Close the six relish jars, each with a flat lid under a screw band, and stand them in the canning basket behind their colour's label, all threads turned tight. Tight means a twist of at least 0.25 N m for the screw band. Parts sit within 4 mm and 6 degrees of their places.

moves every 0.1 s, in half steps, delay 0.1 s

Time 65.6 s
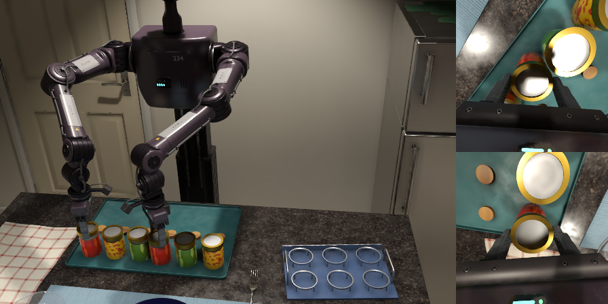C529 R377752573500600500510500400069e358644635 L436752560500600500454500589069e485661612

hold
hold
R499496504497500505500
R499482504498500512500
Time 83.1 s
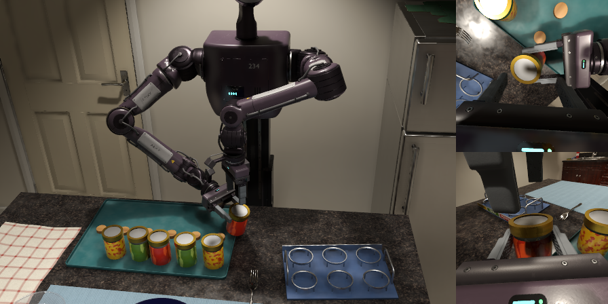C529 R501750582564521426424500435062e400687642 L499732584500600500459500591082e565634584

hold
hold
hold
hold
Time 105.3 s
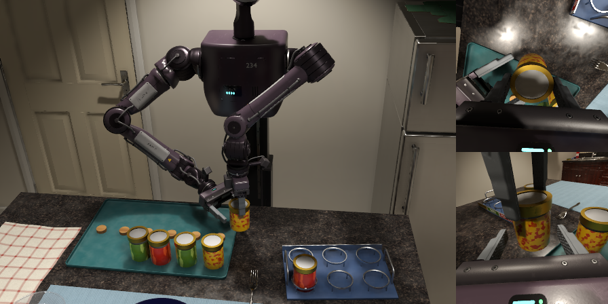C529 R497750584562521425423500436084e398688648 L505738577500600500515500401069e564622587

R477502502498520500500 L609478432e615528496
R477504491500526500500 L613490437500498500500e609538503
R477506483500530500500 L614498439e595530513
R480504480500530500500 L614498439500498500500e584526519
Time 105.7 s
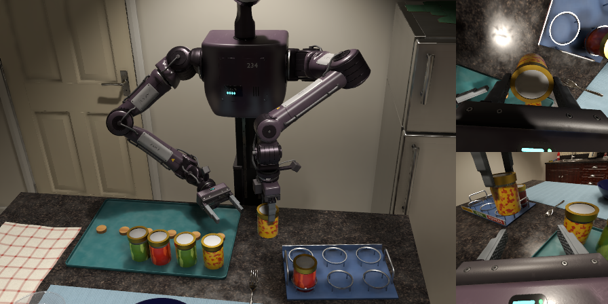C529 R492751582548521415413500451084e400693650 L529736562500600500516500401069e588628588

R480504478500530500500 L614496441500496500500e573526521
R482506476500530500492 L612498441e563532521
R484506476500530500500 L612498439498498500500e549524520
R484504476500530500500 L614498441498498500500e541524518
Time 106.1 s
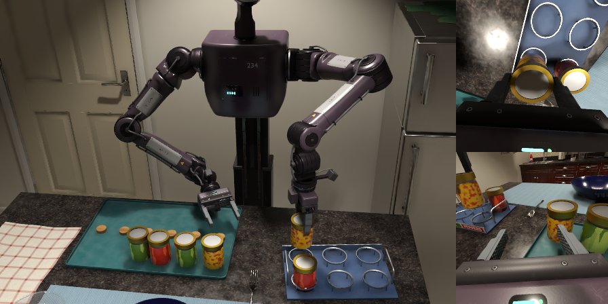C529 R488753576527521406404500472080e407700650 L555737548500600501518501402069e604634594

R484502478500530500500 L612496441498496500500e530522514
R484504480500528502500 L612498441e515514507
R484504480498528500500e545536509 L608496440e502512498
R482504478498530500500e549540520 L607494442498498500500e495520493
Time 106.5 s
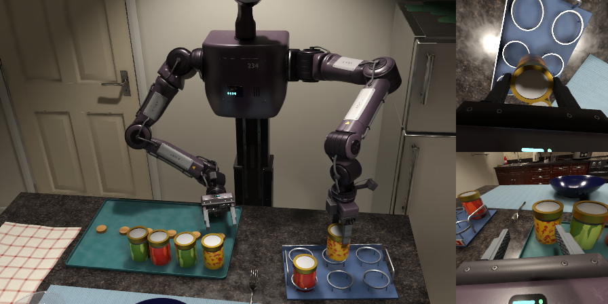C529 R485754571506521402400500494076e415708651 L580737534500600500520500402069e609638596

R481504482500530500500e553540523 L596496450500496498500
R485502485500528500500e553536521 L580496459
R487502491500522500500e544526515 L553494470498498500500
R489502496500514500500e529516510 L530494484
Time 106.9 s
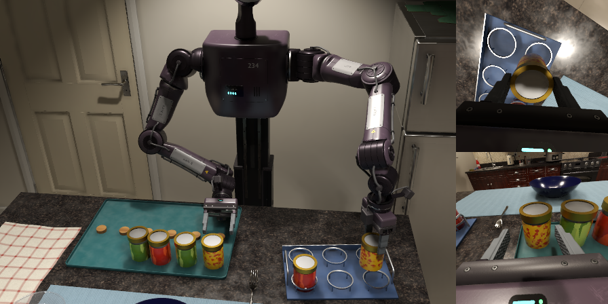C529 R482755567487521403401500514076e426715656 L598737524499600501522501403069e607641594

Re515508505 L513494496
hold
hold
hold
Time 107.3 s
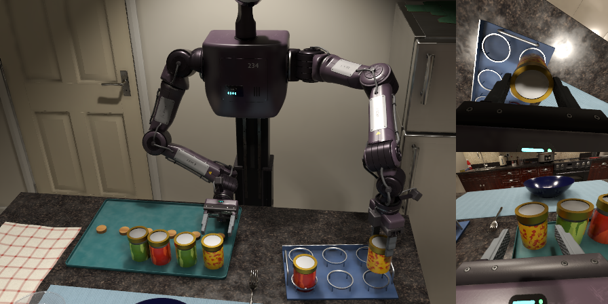C529 R481755566484521404401500516076e427716657 L600737523500600500522500403069e606641594

hold
hold
R495498503 L495494505
L493494505
R495498503
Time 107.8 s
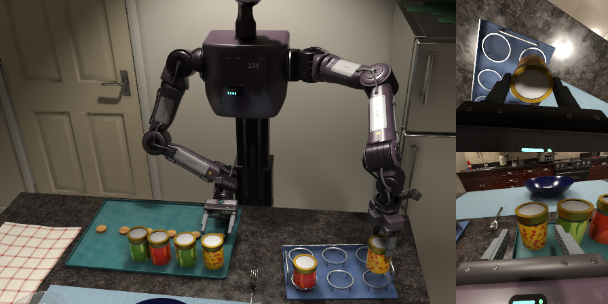C529 R481755566484521404401500516076e427716657 L600737523500600500522500403069e606641594

hold
hold
hold
R497512485500502500503e512506500 L499516504
R494526468e520510504 L500536502
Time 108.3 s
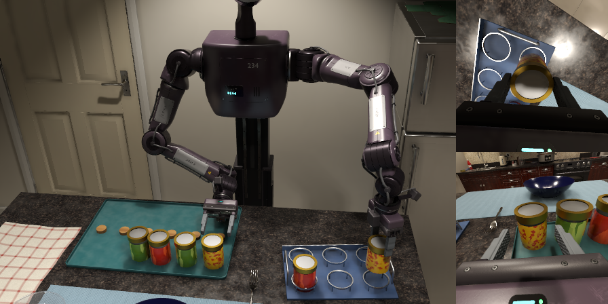C529 R481755566484521404401500516076e427716657 L599737523500600500522500403069e606641594

R492530460500500500500 L502548502
R491526455 L500546502
R490516457 L497542504
R491508465 L497534504
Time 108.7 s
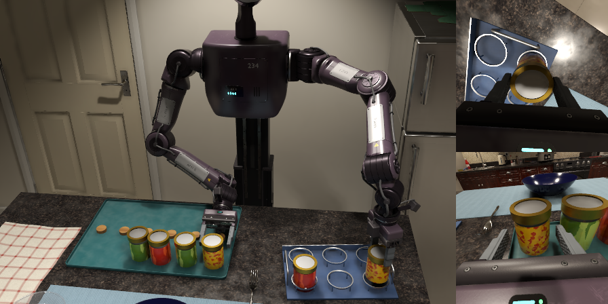C529 R479762556483521404401500517079e431717655 L600749523500600500522500403069e603648592

R493502474 L497522505
R495500485 L499512506
R497498495
L499498506
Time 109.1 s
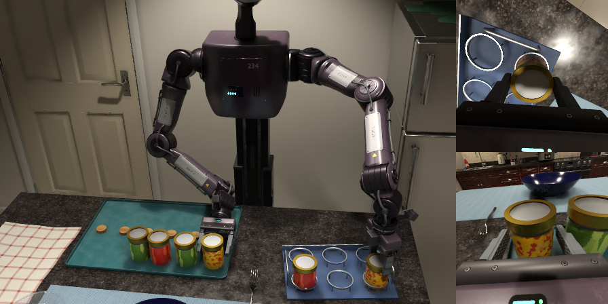C529 R478763550484521404401500517079e432717653 L600754523500600500522500403069e603650591

hold
hold
R500498502500500500471 L499500504500500500513
hold
hold
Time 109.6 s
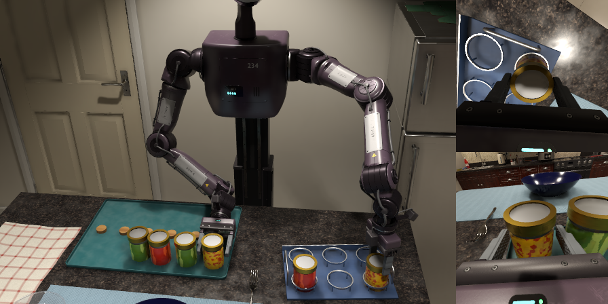C529 R478762550484521404401500517079e432717653 L600754523500600500522500403069e602650591

hold
hold
hold
R499496504 L497484504
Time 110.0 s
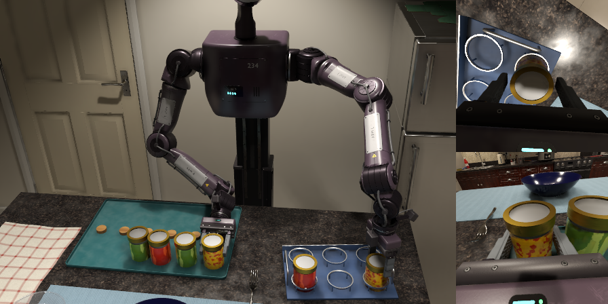C529 R478762550483521404401500517063e432717653 L600754523500600500522500403082e602651591

R500490508 L497458504
R503482515500498500500 L481440515500484500500
R506474522498494500500 L450434535500456500500
R511472527498488500500 L422448554500432498500
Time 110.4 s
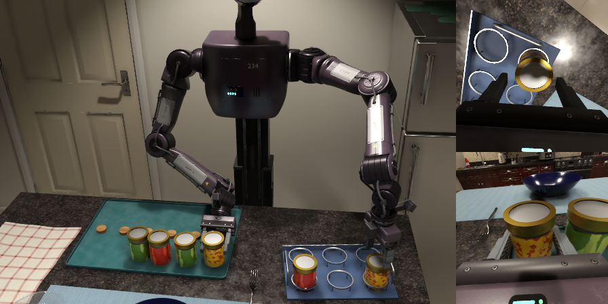C529 R479760553486522403401500515063e430716654 L595744525500600500537500407082e608645594

R515474529498480500500 L404468562500416498500
R516480530498474500500 L395484567500406500500
R518486530498474500500 L393490566500404500500
R520486531500474500500 L393490564500404500500
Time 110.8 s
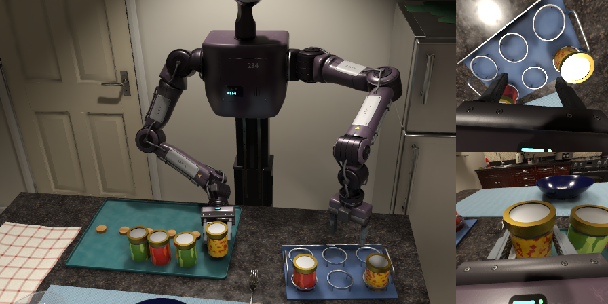C529 R483756559502521402400500498063e420712657 L573739539501600500587499451082e612645597

R524486531500474500500 L393488564500402500500e483508484
R522488533498474500500 L395488569500402500500e473508480
R522490533498474500500e477488502 L395490569500404502500e464512476
R522492533500474500500e464476499 L395490567500402500500e456514473
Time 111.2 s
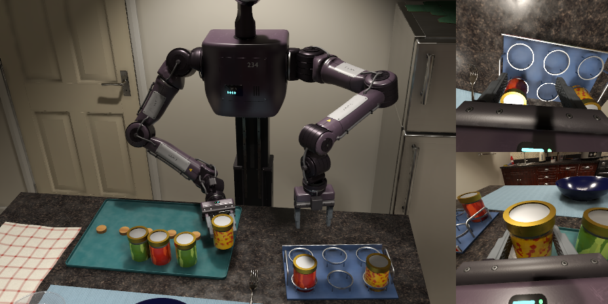C529 R489754566521521405402500478063e412707658 L550737553500600499598500522082e607648594

R522488533500472500500 L393488566500402500500e445516469
R520490533498474500500e482482498 L395490565500406500500e439508469
R520490533498476500500e474478499 L402490564502408502500e433494470
R522490535500474500500e484484497 L404488562500410502500e424476471
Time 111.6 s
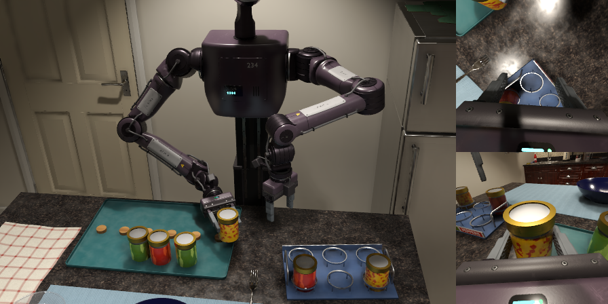C529 R494752573540521411409500459063e405702658 L527735567500600500559500581082e595649588

R520488533500474500500e476474497 L402488562500410500500e411456474
R520490533500474500500 L404490560500406500500e404454479
R518492532500474500500 L411490556500404500500e406446489
R519492528500476500500 L425492548500412500500e417448498
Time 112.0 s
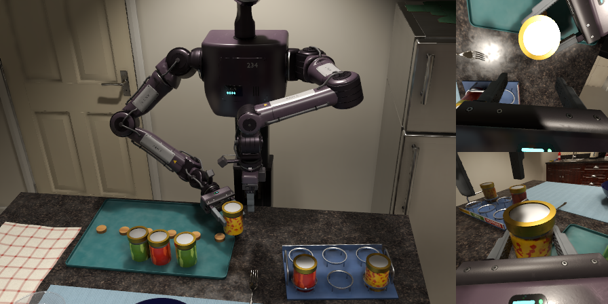C529 R498751579557521420419500442063e400696658 L506733580500600500492500600082e574638583

R514492521500484500500 L450494535500434500500e443476501
R512492513498490500500 L471494523502460502500e469500500
R509496506 L489496512502482502500
hold
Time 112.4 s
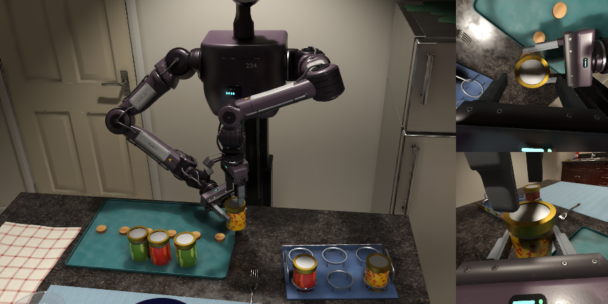C529 R500750582564521426424500435063e398694658 L498732585500600500459500591082e566635583

R504498503500500500500
hold
hold
hold
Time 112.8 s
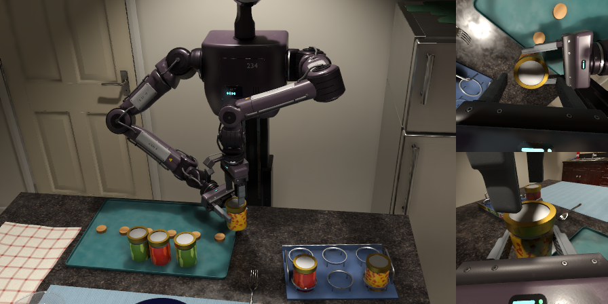C529 R500750582564521426424500435063e398694658 L498732585500600500459500591082e566636583

L506500501
hold
hold
hold
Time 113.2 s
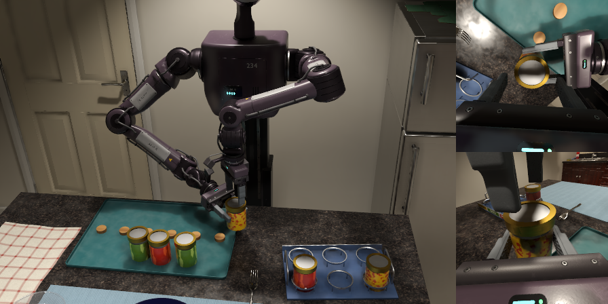C529 R500750582564521426424500435063e398694658 L498732585500600500459500591082e567636583

hold
L502516502
L502534500
L502538500
L500532500
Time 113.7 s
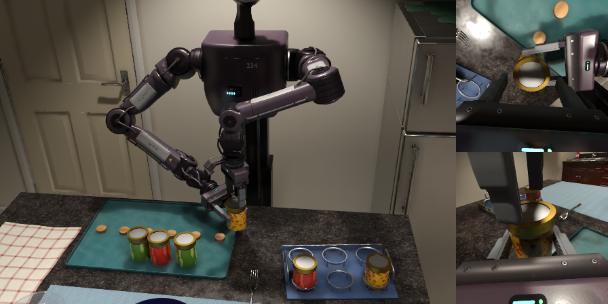C529 R500750583564521426424500435063e398694658 L498737585500600500460500591082e565639583

L502524502
L504516503
hold
hold
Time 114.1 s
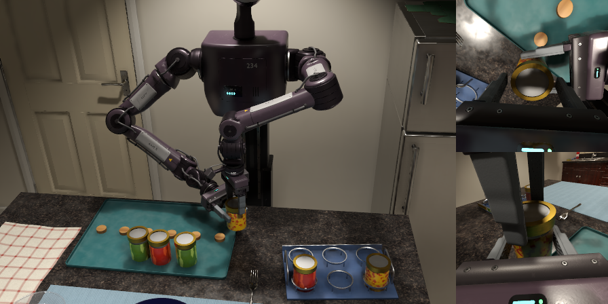C529 R500750582564521426424500435063e398694658 L498742584500600500459500591082e565642583

L502498502500500500474
hold
hold
hold
hold
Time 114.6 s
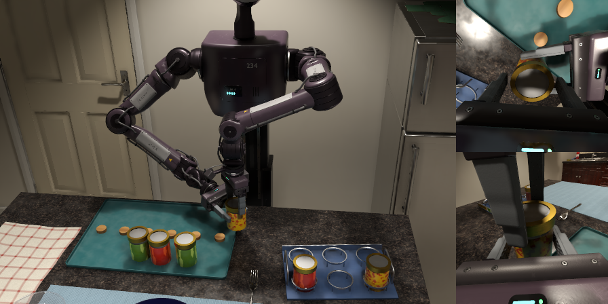C529 R500750582564521426424500435063e398694658 L498742584500600500459500591078e565642583

hold
L502500502498504500500
L502500502500530500500
R504496503 L502500502500558500500e496482501
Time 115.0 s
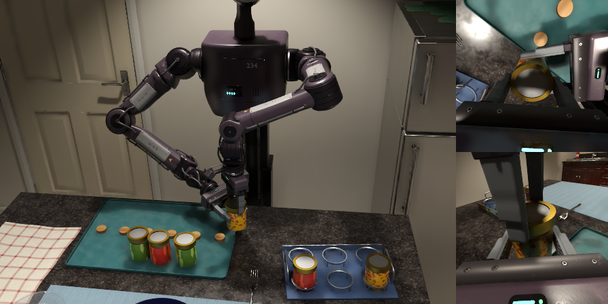C529 R500750582564521426424500435063e398694658 L498742584500600500460500592069e564642583

L502498502500578502500
L504500503500592502500e487470505
L502500502500596500500
L502498500500598500500
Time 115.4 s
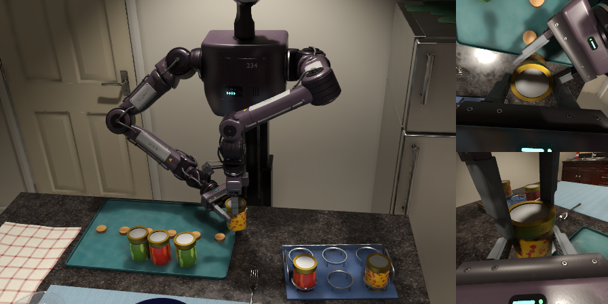C529 R500750582564521426424500435063e398694658 L498742585500600500524500597069e562635584

L502500502500598500500
L502500502500598500500e482470509
L502500502500598500500
L502500502500598500500
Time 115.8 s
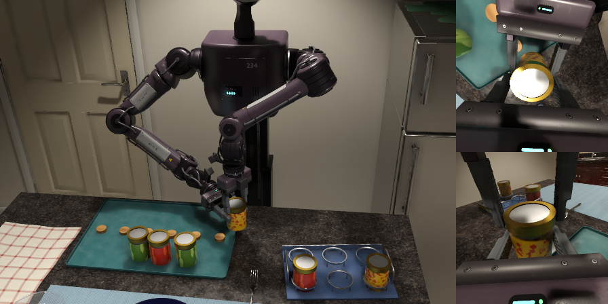C529 R500750582564521426424500435063e398694658 L498742584500600500578500562069e559630585

L502500502500598502500
L502500500500598500500e479472512
L502500500500598500500
L502500502500598500500e489488506
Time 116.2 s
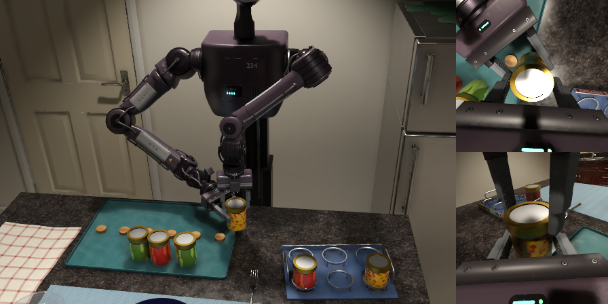C529 R500750582563521426424500435063e398694658 L498742585500600500600500492069e555624587

L502500502500598500500e496498501
L502500500500598500500e498502500
L502500500500598500500e500504498
L504500503500596500500e498502500
